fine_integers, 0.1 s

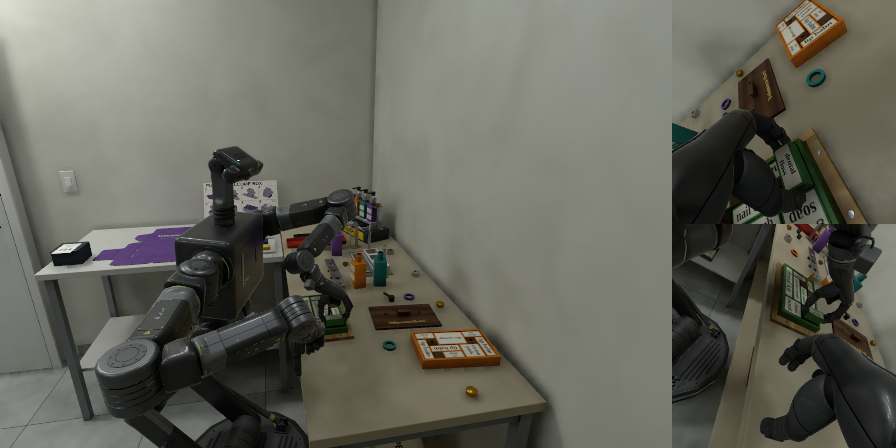R 297 -252 96, 0 1 -100, 1 100 1, 68, tips 15 5 125, 24 88 126, 7 88 126, -10 40 66, -21 39 60. L 347 5 60, 0 0 -100, -96 -30 0, 53, tips 15 -11 124, 23 -80 126, 7 -79 125, -10 -42 56, -22 -42 51. Base. Camera 476 -1008 719, -11 94 -32, 99 12 0
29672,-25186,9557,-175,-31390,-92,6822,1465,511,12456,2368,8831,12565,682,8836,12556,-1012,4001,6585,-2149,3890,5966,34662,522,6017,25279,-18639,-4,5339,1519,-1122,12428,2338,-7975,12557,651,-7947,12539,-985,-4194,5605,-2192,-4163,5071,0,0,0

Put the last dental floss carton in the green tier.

29752,-25013,9556,-172,-31391,-94,6871,1477,471,12457,2365,8849,12564,679,8854,12558,-1018,3998,6591,-2125,3891,5949,34800,619,6042,25284,-18643,-3,3872,1540,-2316,12323,2286,-7407,12518,644,-7251,12418,-995,-4212,5594,-2157,-4166,5060,-1,-1,-1
